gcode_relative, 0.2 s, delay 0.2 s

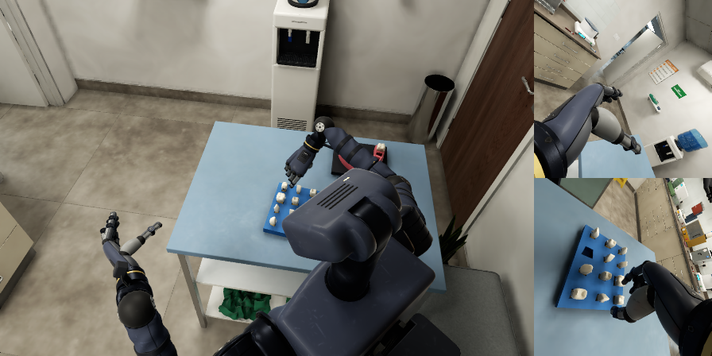R 528 -358 948, 21 1 -98, -23 97 -4, 32, tips 15 14 125, 15 79 126, 6 43 74, -10 40 66, -22 39 59. L 511 217 1228, 58 -81 -5, -81 -58 5, 96, tips 15 12 123, 21 -106 124, 4 -106 125, -13 -107 122, -28 -104 102. Base. Camera -101 321 1997, 50 -43 -75, -64 -77 1

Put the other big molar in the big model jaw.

T1 G91 G1 X3.6 Y21.7 Z-4.3 A-0.3 B-0.4 C6.7 S31.8
